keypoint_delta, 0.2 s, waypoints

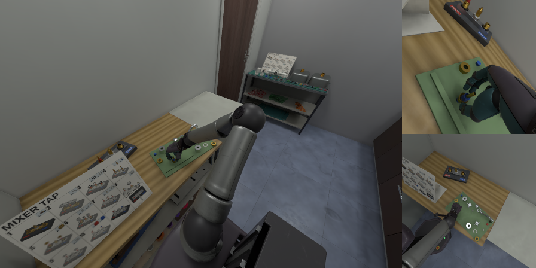R -171 709 530, -3 100 1, -95 -3 31, 26, tips 15 26 124, 24 67 126, 6 67 125, -10 40 66, -21 39 60. Base. Camera 756, 0 68 73, 100 0 0

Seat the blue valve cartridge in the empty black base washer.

R500502500504500498496500501t500500500i500501500m500500500r500500500l500500500 B500500500
